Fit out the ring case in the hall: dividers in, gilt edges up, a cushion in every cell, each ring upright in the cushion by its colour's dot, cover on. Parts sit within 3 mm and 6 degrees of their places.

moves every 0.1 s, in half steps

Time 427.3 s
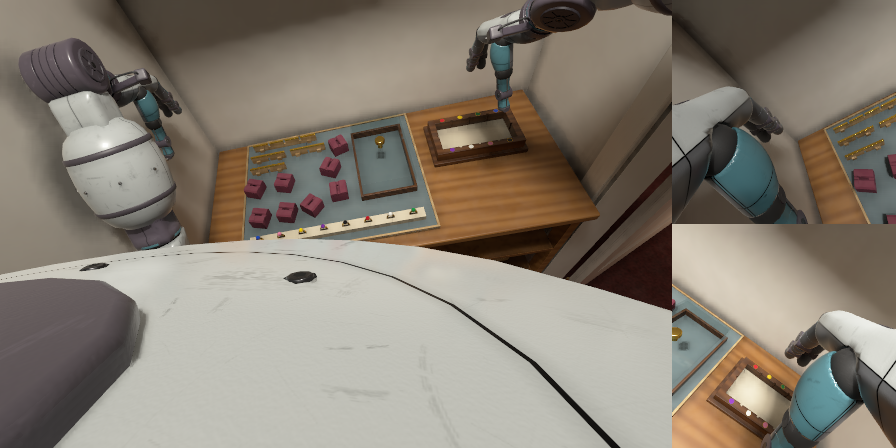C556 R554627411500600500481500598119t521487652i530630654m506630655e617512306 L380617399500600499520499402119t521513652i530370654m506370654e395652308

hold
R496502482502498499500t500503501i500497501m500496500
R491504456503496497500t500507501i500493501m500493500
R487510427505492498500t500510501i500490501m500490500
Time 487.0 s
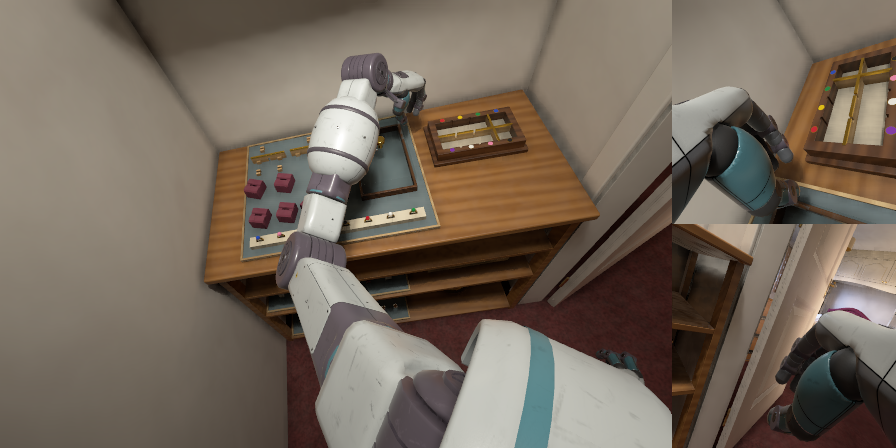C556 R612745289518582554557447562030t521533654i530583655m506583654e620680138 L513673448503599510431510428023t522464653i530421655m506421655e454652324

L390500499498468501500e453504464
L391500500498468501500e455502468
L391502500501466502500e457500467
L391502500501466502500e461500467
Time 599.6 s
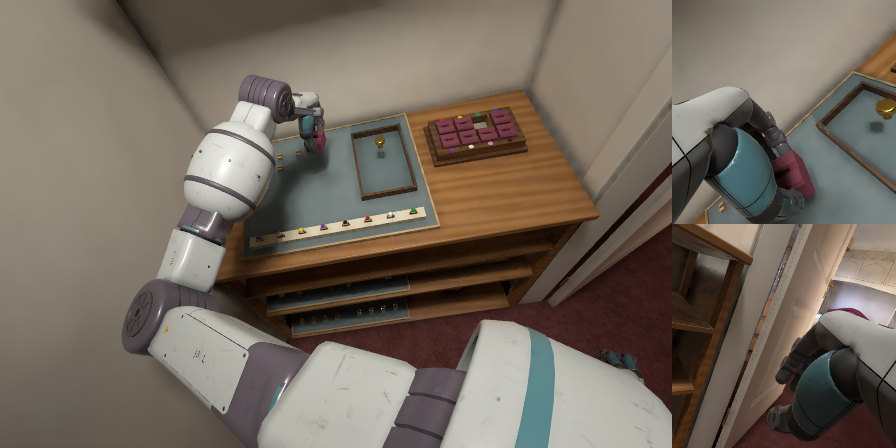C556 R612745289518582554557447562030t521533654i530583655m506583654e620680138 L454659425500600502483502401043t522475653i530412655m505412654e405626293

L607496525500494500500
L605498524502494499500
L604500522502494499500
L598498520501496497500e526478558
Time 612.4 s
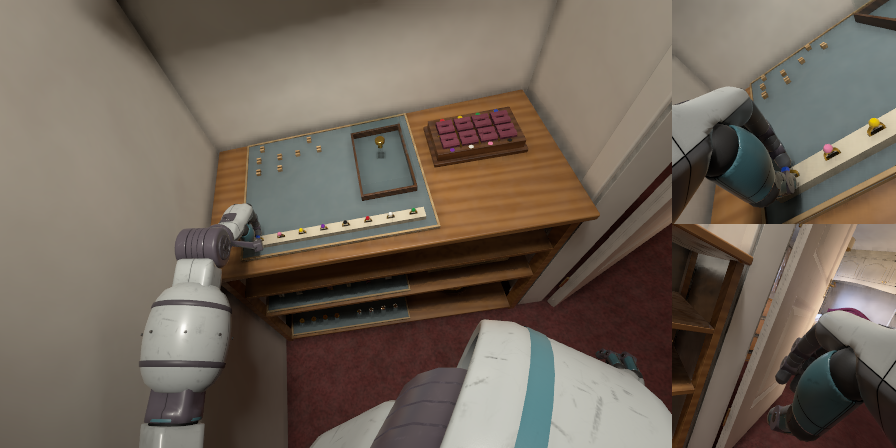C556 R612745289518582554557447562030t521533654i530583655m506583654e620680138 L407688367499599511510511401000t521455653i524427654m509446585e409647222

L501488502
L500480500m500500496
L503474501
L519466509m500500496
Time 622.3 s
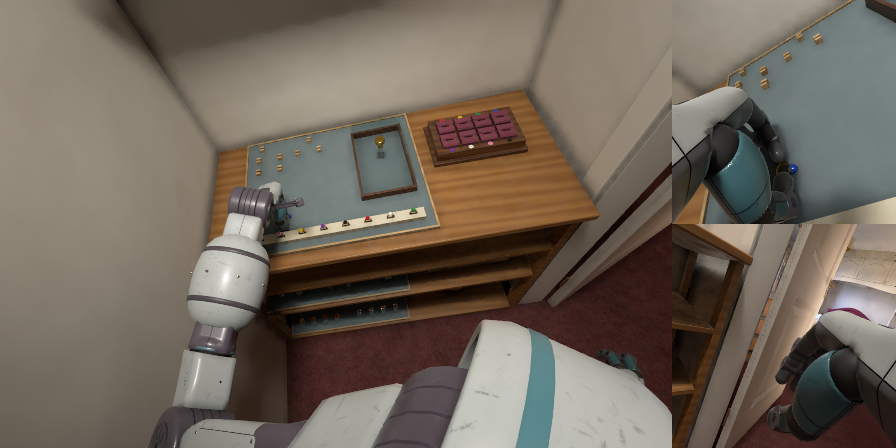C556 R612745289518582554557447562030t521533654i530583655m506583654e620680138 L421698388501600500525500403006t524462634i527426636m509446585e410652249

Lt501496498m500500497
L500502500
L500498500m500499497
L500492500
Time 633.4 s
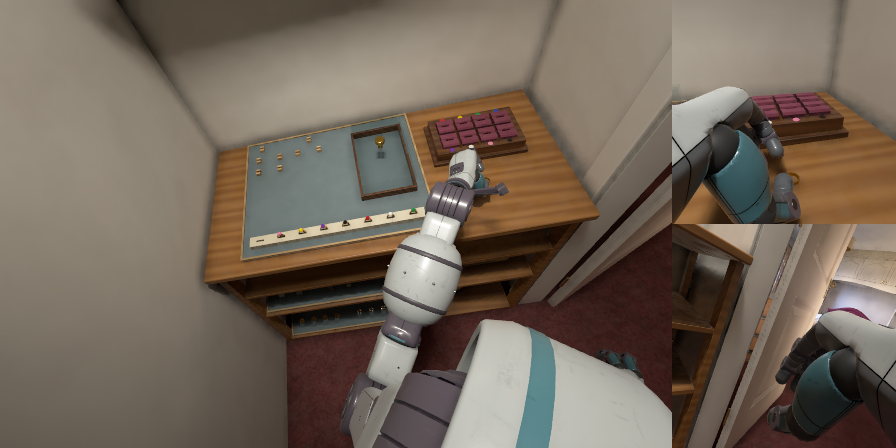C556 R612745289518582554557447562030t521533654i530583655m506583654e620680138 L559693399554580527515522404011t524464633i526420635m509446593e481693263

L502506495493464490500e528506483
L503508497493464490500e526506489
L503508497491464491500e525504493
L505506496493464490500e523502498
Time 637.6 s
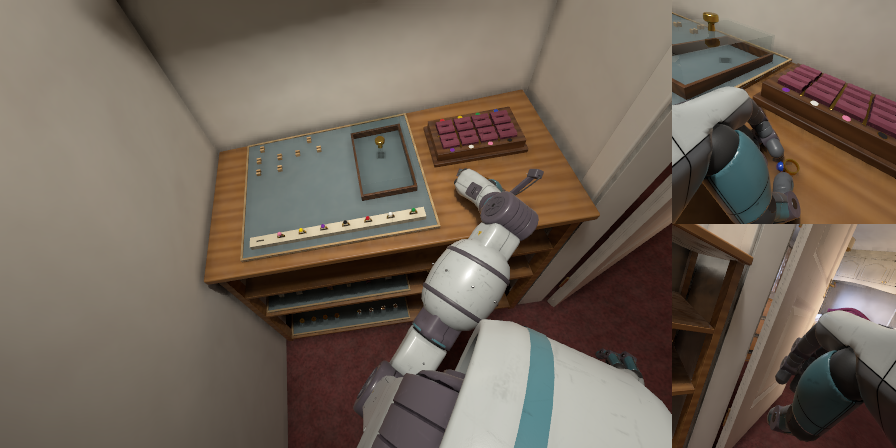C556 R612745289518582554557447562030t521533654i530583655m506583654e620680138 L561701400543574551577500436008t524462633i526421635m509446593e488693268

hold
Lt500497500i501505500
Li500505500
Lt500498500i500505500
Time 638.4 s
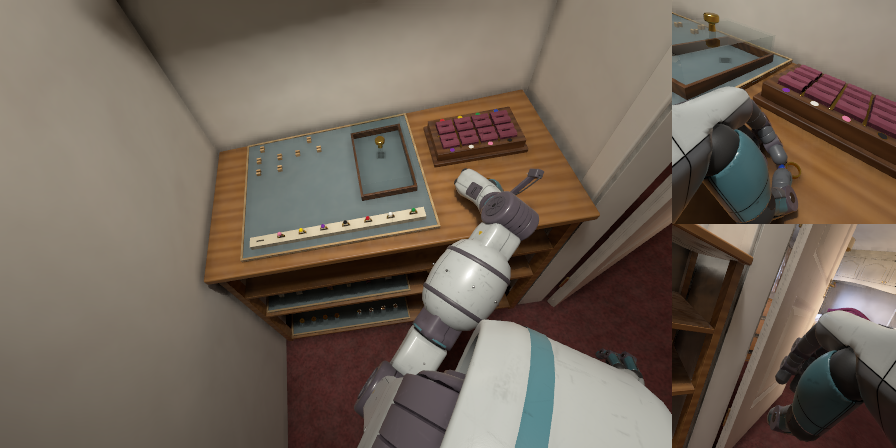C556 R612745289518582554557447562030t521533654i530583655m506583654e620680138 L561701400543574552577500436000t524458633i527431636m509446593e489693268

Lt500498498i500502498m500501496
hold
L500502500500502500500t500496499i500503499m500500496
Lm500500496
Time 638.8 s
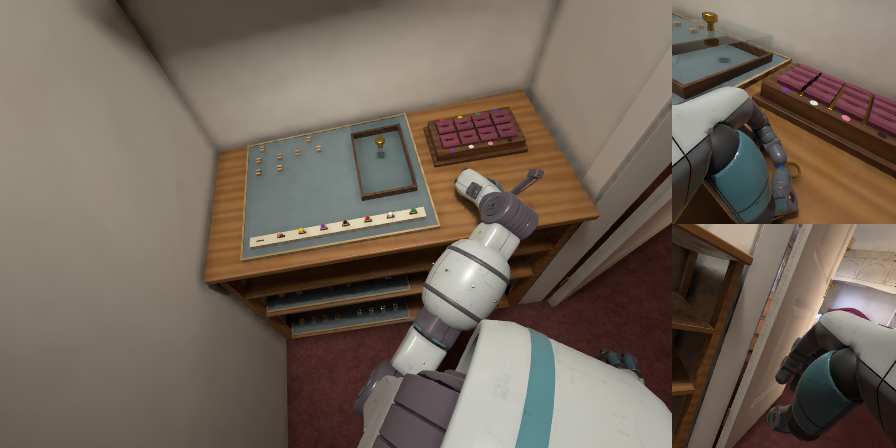C556 R612745289518582554557447562030t521533654i530583655m506583654e620680138 L561701400543574551576500435000t524457632i527431635m509446588e489693269

Lm500500496
Lt500497499m500500496
hold
L501500502m500499497
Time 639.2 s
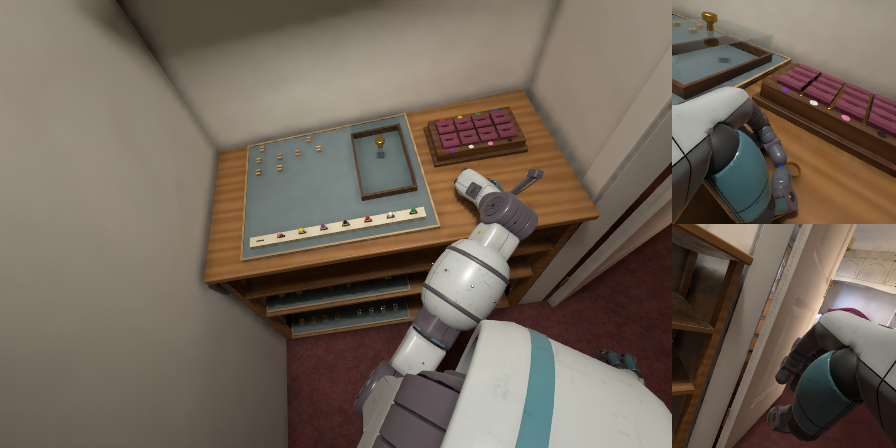C556 R612745289518582554557447562030t521533654i530583655m506583654e620680138 L561701400543574551576500435000t524457633i527430635m509446583e488693269

L501494502
L500490500
L500484500
L500482500
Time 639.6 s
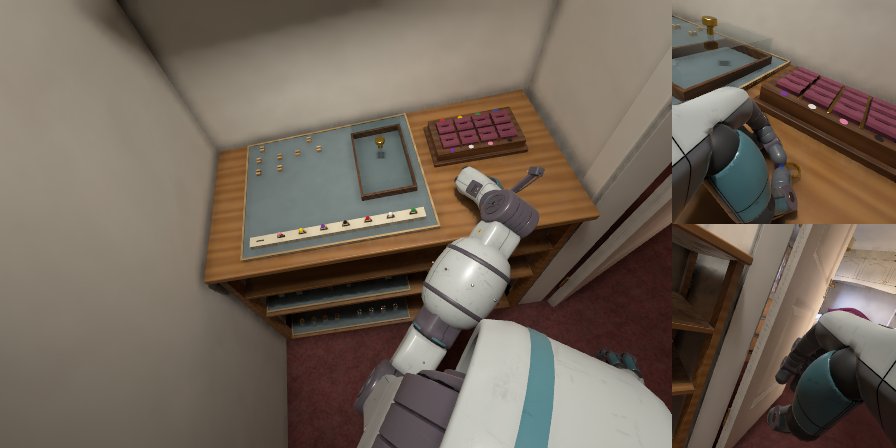C556 R612745289518582554557447562030t521533654i530583655m506583654e620680138 L562699401543574551576500435000t524457633i527430635m509445582e489692269

L500478500
L500482500
hold
hold
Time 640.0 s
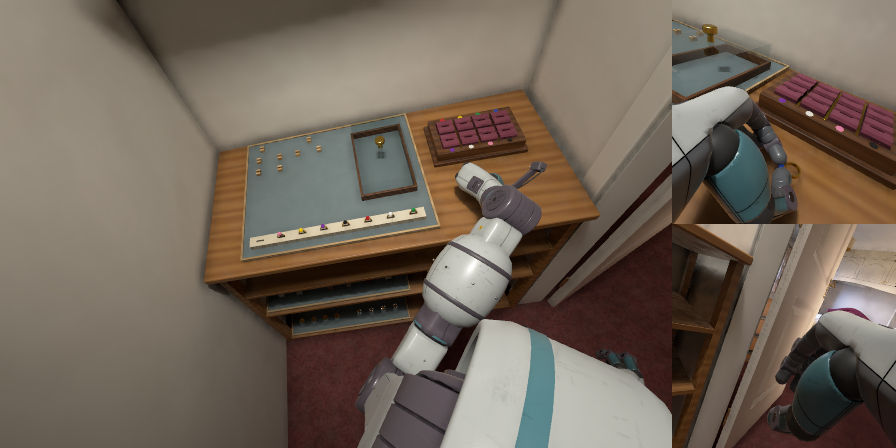C556 R612745289518582554557447562030t521533654i530583655m506583654e620680138 L562696401543574551576500435000t524457633i527431635m509445582e489692270

hold
L502486505502506505500
L505472511506514513500e476490530
L505470517506520519500e462484543
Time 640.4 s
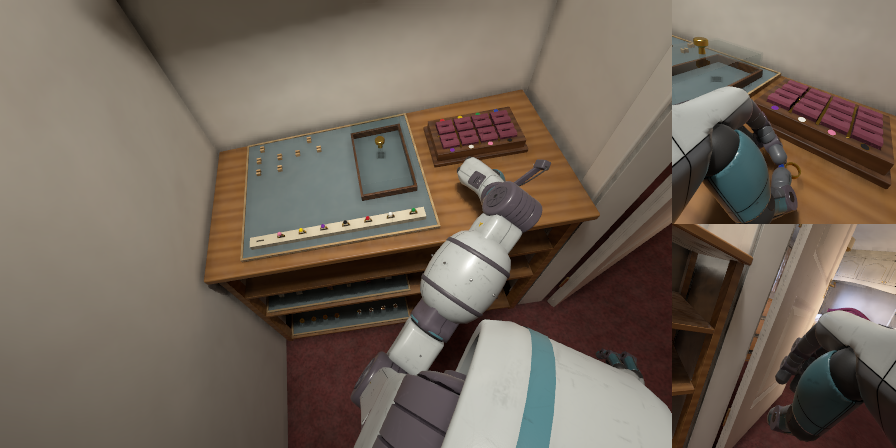C556 R612745289518582554557447562030t521533654i530583655m506583654e620680138 L562693402542576550571507430000t524457633i527430635m509445582e487691273

L507478521507524521500
L511478524508528523500
L511480524508528523500
L508480523510528522500
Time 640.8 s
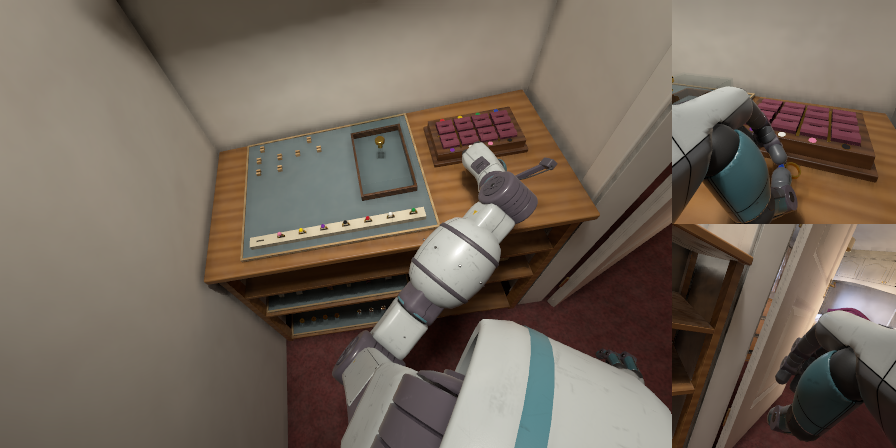C556 R612745289518582554557447562030t521533654i530583655m506583654e620680138 L564688407538580547554522419000t524457633i527430635m509445582e479687283

L508480523510528522500
L509478525508530523500e451466552
L510478526508530523500e453462556
L510478528510528522500e456460554
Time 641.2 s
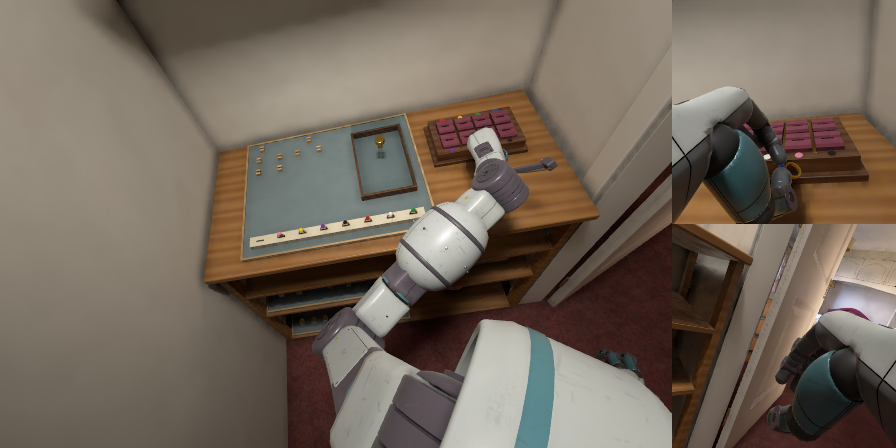C556 R612745289518582554557447562030t521533654i530583655m506583654e620680138 L566684412533583545531535412000t524457633i527430635m509445582e470681293

L511480526510528522500
L511478526508528523500
L511482526508528523500
L512484527508530523500
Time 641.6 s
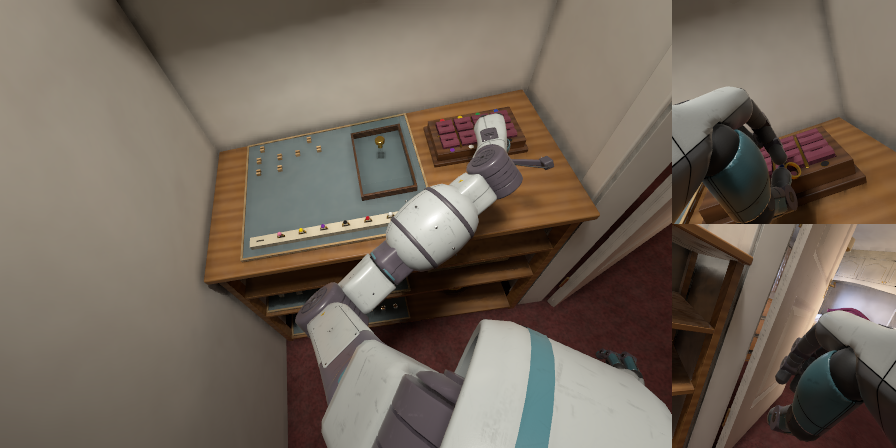C556 R612745289518582554557447562030t521533654i530583655m506583654e620680138 L568680418527585544506544411000t524457633i527430635m509445582e463672304

L511488526508530523500
L509488525508528523500
L508492523507528521500
L510494522509528520500
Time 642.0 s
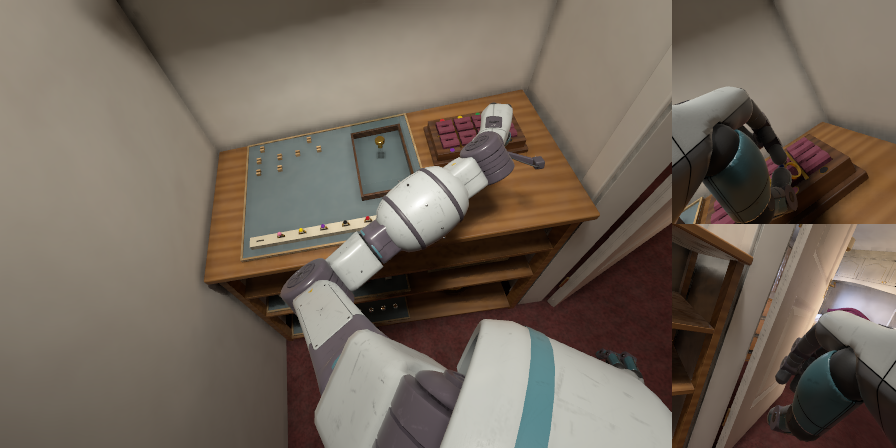C556 R612745289518582554557447562030t521533654i530583655m506583654e620680138 L570678423521587544480548415000t524457633i527430635m509445582e457663314

L511494524510528522500
L511498524508528523500e477446547
L511498524508530523500
L511500524508530523500
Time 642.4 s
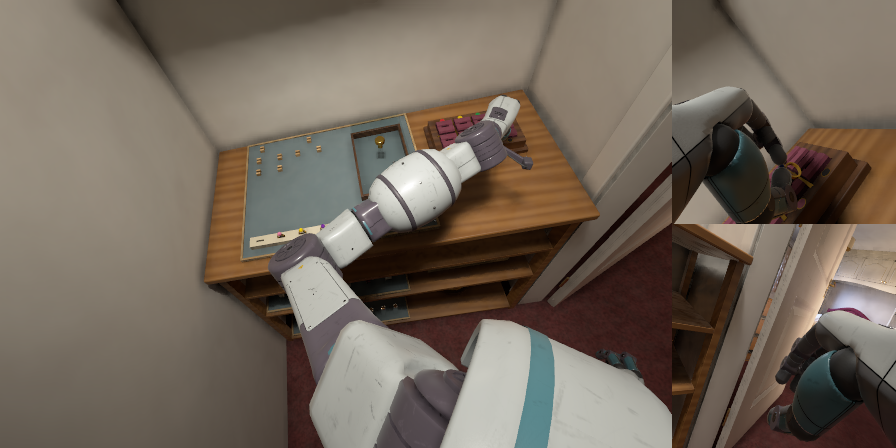C556 R612745289518582554557447562030t521533654i530583655m506583654e620680138 L572678428515587547455548425000t524457633i527430635m509445582e453652323

L511498526508528523500
L511500526507528521500
L512500527507528521500
L512500527508528523500
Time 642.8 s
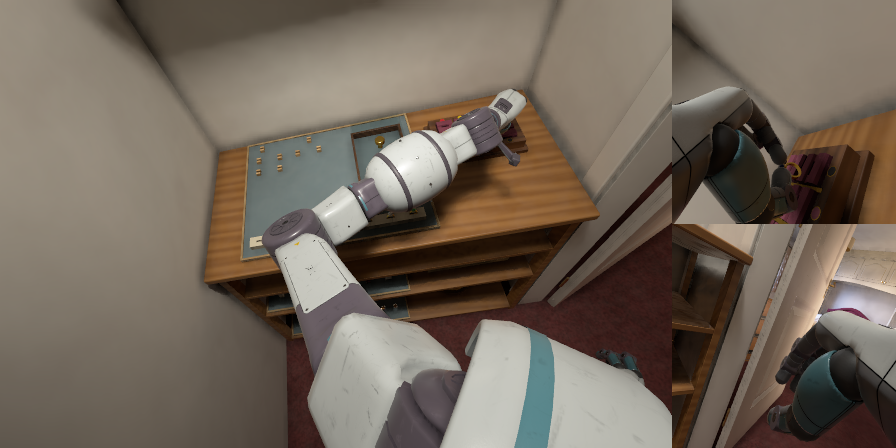C556 R612745289518582554557447562030t521533654i530583655m506583654e620680138 L575678434510586550433543439000t524457633i527430635m509445582e452642332

L513500529508528523500
L513502529508530523500
L513502529508530523500
L511500530508528523500
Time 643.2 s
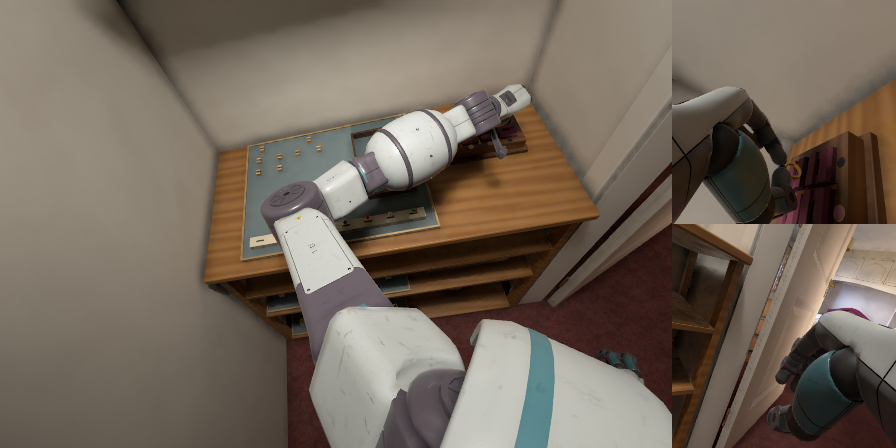C556 R612745289518582554557447562030t521533654i530583655m506583654e620680138 L577678440506584554415533458000t524457633i527430635m509445582e455631340

L513500529508528523500
L513500529508528523500
L513502529506528524500
L512502527506528524500
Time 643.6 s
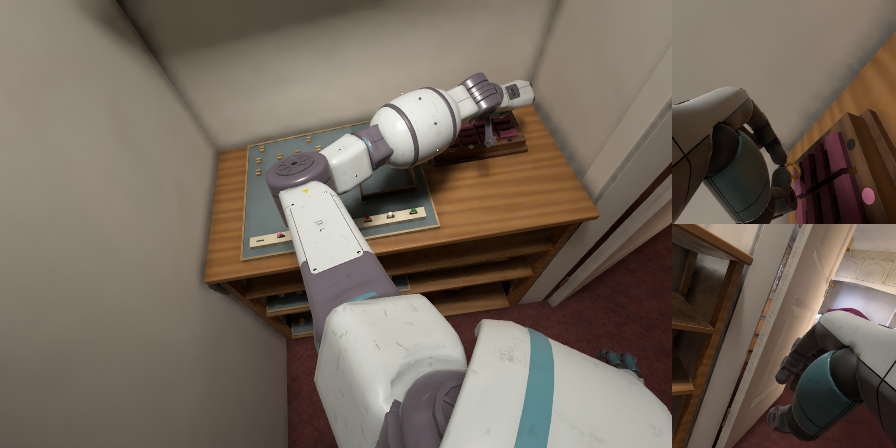C556 R612745289518582554557447562030t521533654i530583655m506583654e620680138 L580679447502581558404519478000t524457633i527430635m509445582e459621348

L512502527507526521500
L509506525505520515500e528464525
L508510523502512510500t502497499i501504498m500499499e527476516
L504508514502506505500i501503499
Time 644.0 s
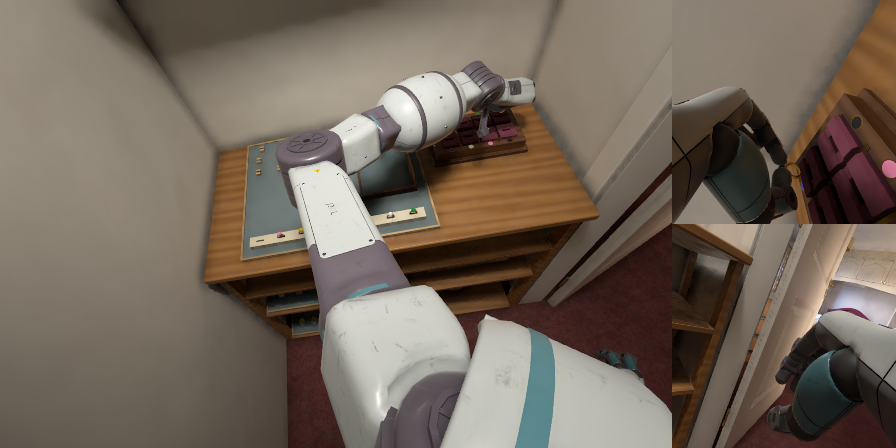C556 R612745289518582554557447562030t521533654i530583655m506583654e620680138 L582680452502579561401509491000t525457633i527431635m509445581e465613353

L502504504t501498500
Li500502499m500501502
Lm500501503
Lt500498499m500501503
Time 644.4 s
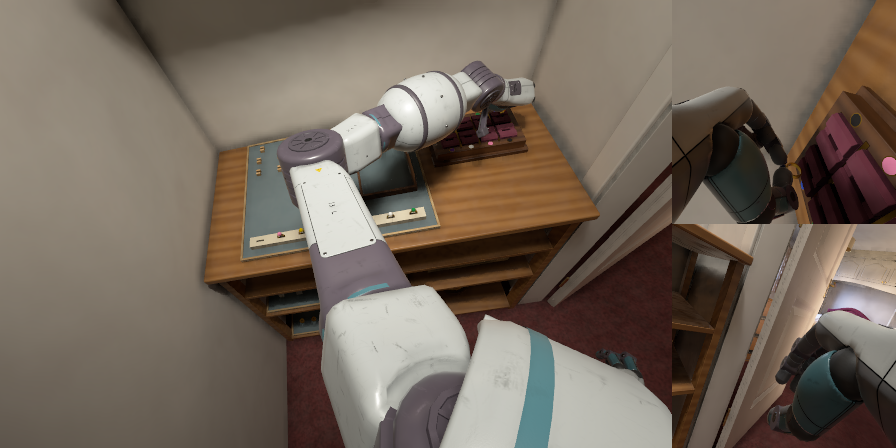C556 R612745289518582554557447562030t521533654i530583655m506583654e620680138 L582680452502579561401509491000t525457633i527431635m509445583e466613353

hold
L500502500499500498500
L500502500499502498500
L500502500498504496500
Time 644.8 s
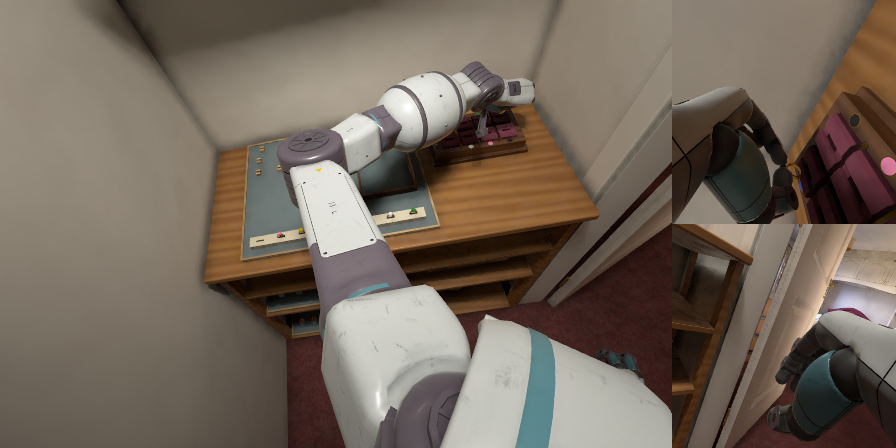C556 R612745289518582554557447562030t521533654i530583655m506583654e620680138 L582680452503579561401510492000t525457633i527431635m509446584e466613353

L501502502498504496500
L498504501498504496500
L500504500498506496500
L500504500498506496500
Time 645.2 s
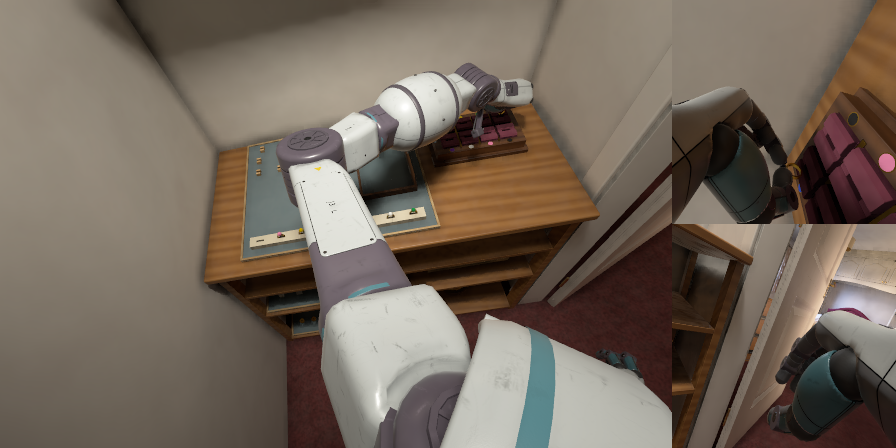C556 R612745289518582554557447562030t521533654i530583655m506583654e620680138 L582681452507580560401512496000t525457633i527431635m509446584e466612353

L500504500498504496500
L498506501498504496500
L498506501
L500508500
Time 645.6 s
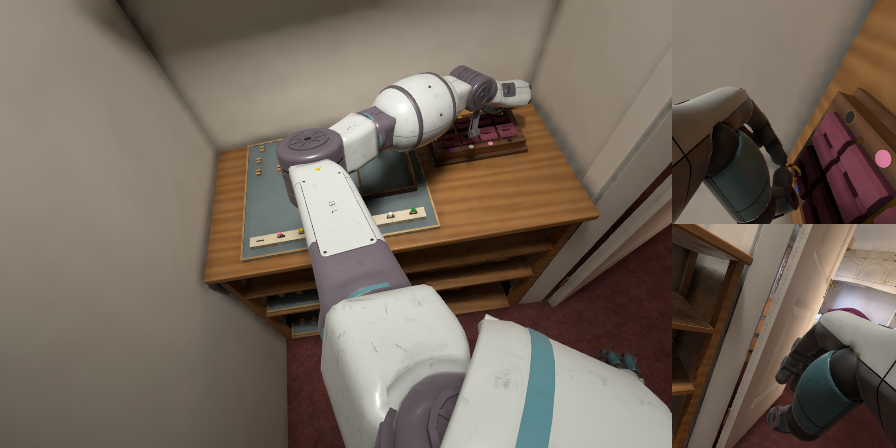C556 R612745289518582554557447562030t521533654i530583655m506583654e620680138 L582682452510580559401514498000t525457633i527431635m509446584e466612353

L501508497
L500506500
L500506500
L500508500
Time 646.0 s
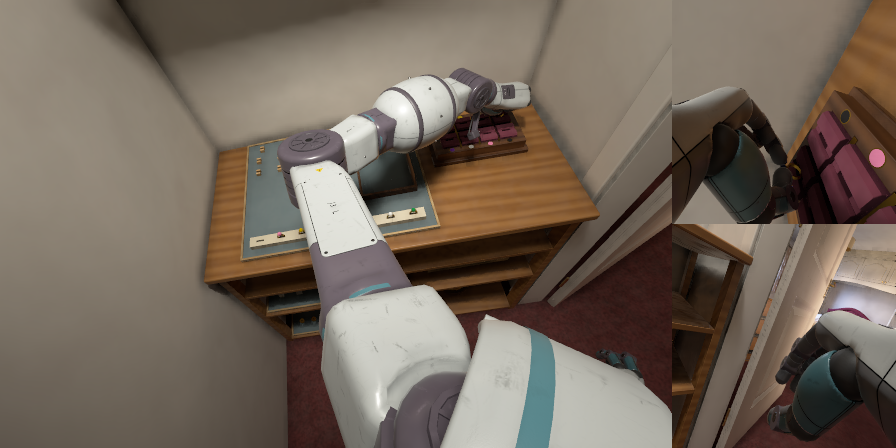C556 R612745289518582554557447562030t521533654i530583655m506583654e620680138 L582684452510580559401514498000t525457633i527431635m509446584e466613353

L500510500
L500506500
hold
hold
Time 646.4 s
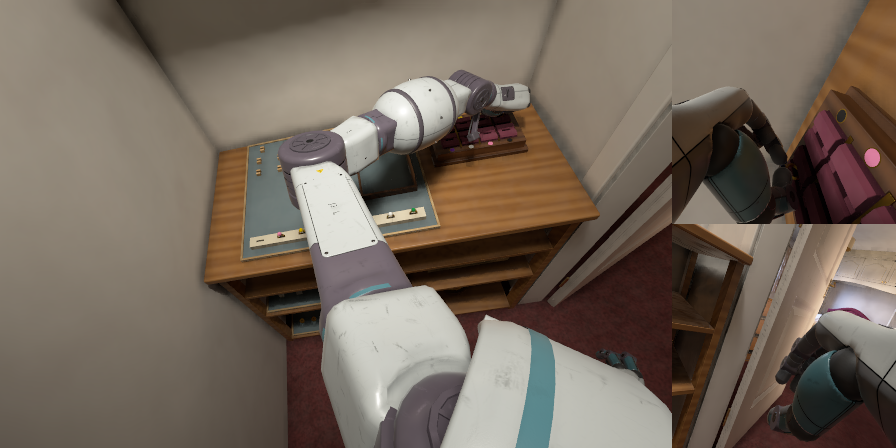C556 R612745289518582554557447562030t521533654i530583655m506583654e620680138 L582685452510580559401514498000t525457633i527431635m509446584e466614353

hold
Lt500499500i500501500
L501502502500498500500t501500500i500501500
Lt500501500i500499500
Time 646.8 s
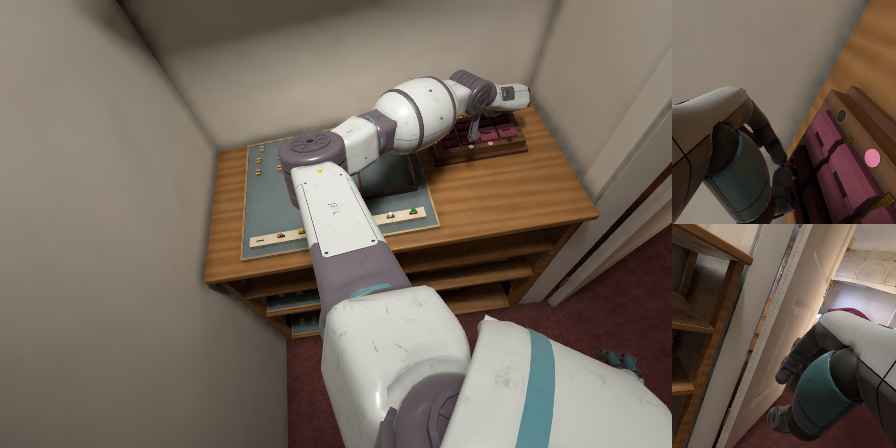C556 R612745289518582554557447562030t521533654i530583655m506583654e620680138 L582685452510580559401514497000t525457633i527431635m509446584e466614353

L500500500500502500500
L500500500t500502500i500498500
L501500502500500500500t500502500i500498500
Lt500505500i499494500m500500501
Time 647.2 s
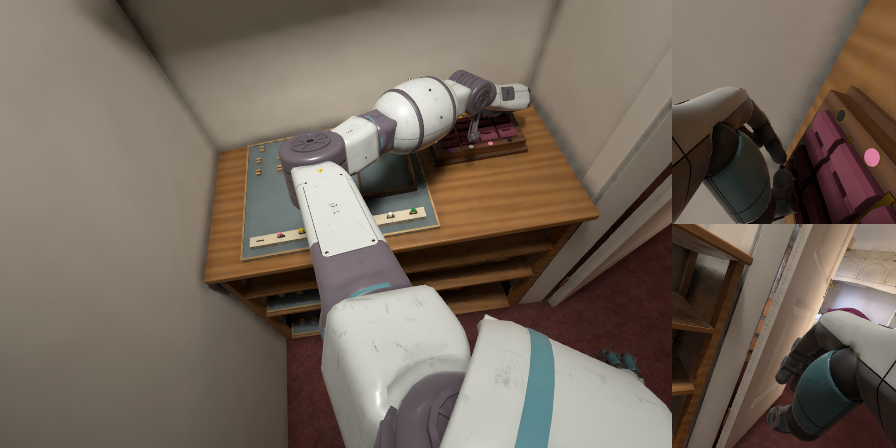C556 R612745289518582554557447562030t521533654i530583655m506583654e620680138 L582685452510581558401514498002t525459633i527428635m509446584e466614353

Li499493500m500500505
Lm500500506
L500496500t499500500m500500506
L500480500
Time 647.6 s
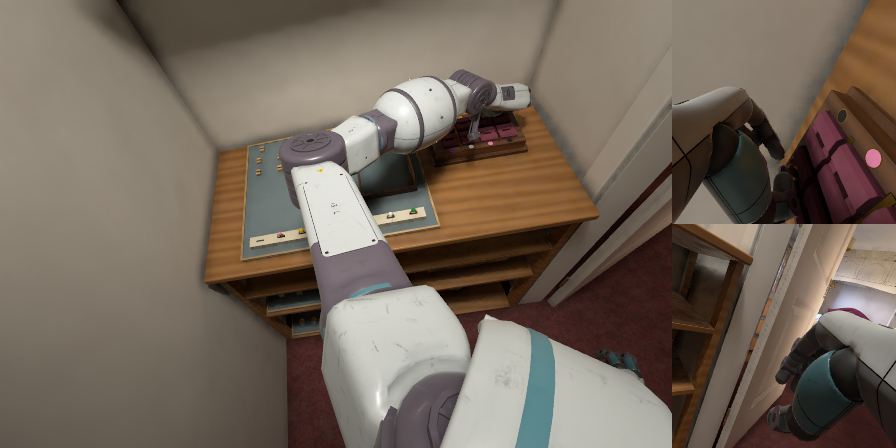C556 R612745289518582554557447562030t521533654i530583655m506583654e620680138 L582684452510581558401514498008t524462633i526422635m509446591e466614353

L499462498
L499456498m499500501
L500464500e491480504
L500480500m500500501
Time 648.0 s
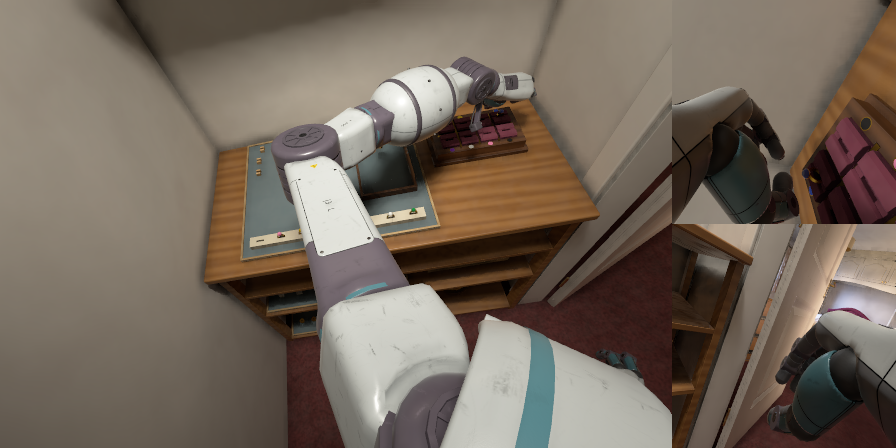C556 R611745289518582554557447562030t521533654i530583655m506583654e620680138 L582676452510580559401514498008t524462633i526422635m508446592e464610353

hold
hold
hold
L500500500
Le501520493
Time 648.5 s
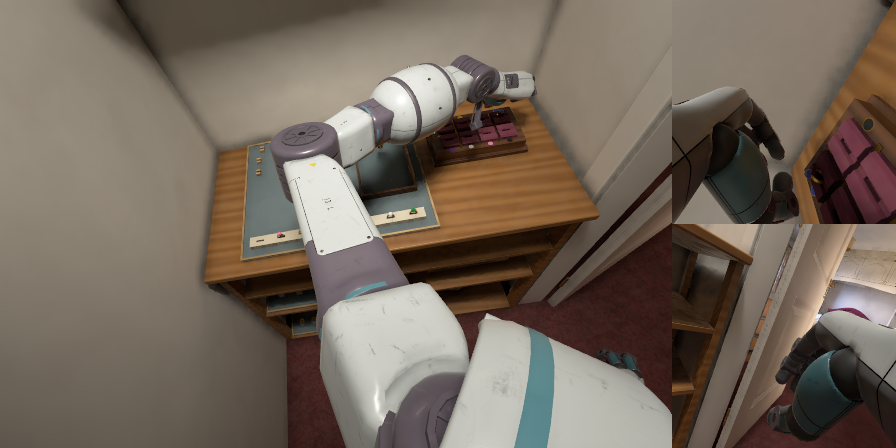C556 R612745289518582554557447562030t521533654i530583655m506583654e620680138 L582676452510580558401514498008t524462633i526422635m509446593e464609354

Le502540486
L500502500e503550483
Le505552482
Le507552482
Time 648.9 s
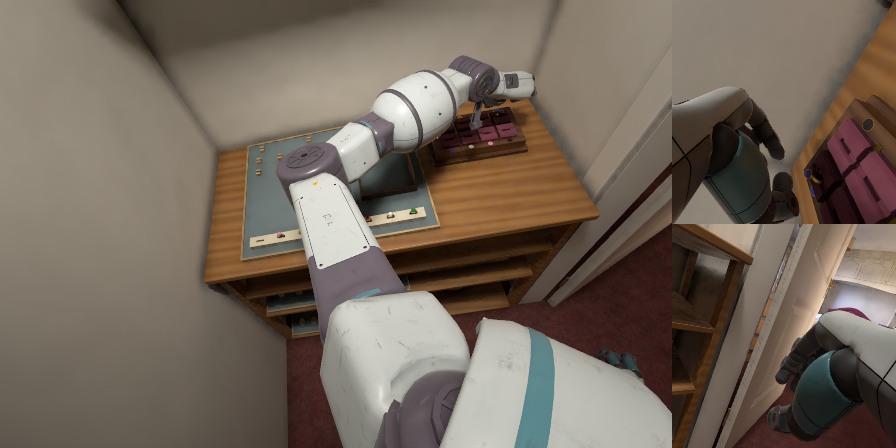C556 R612745289518582554557447562030t521533654i530583655m506583654e620680138 L582676452510581558401514498008t524462633i526422635m509446593e465619350

L501498502503500501500e511552480
Le513552481
Le517552479
L500500500e519554478
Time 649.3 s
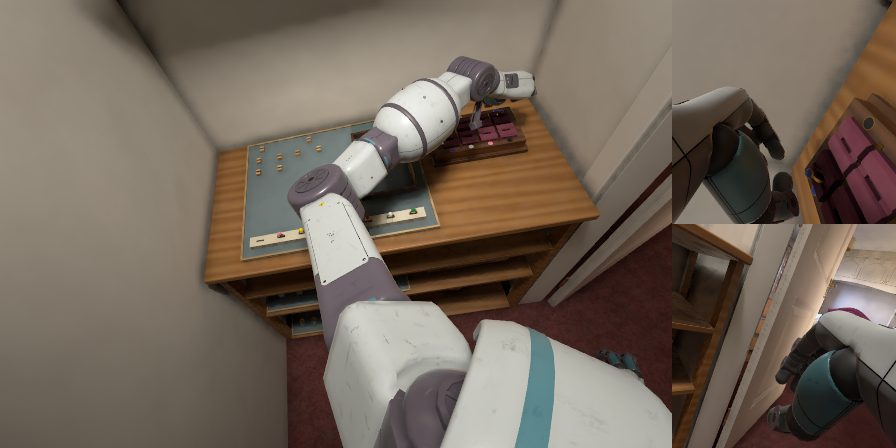C556 R612745289518582554557447562030t521533654i530583655m506583654e620680138 L582676452510580559401514498008t524462633i526422635m509446593e468630346

Le524554476
Le526554475
Le531552475
Le535552476
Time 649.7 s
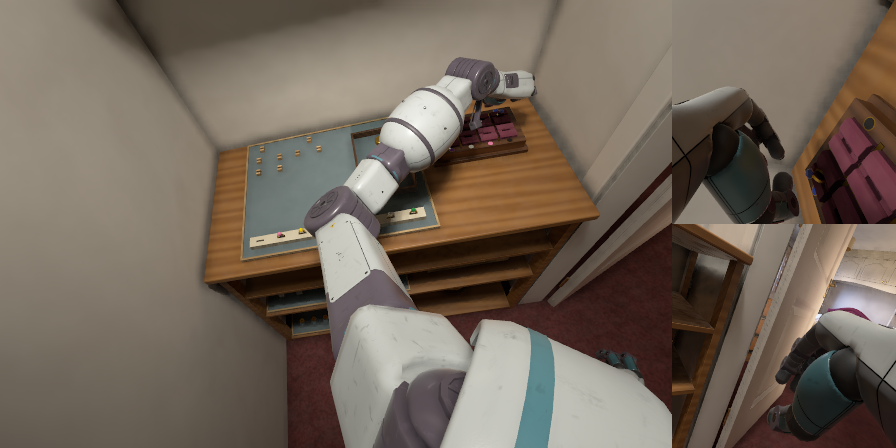C556 R612745289518582554557447562030t521533654i530583655m506583654e620680138 L582676452510580558401514498008t524462633i526422635m509446593e473641341

Le539552474
Le543550474
L501500502e547548473
Le548542474
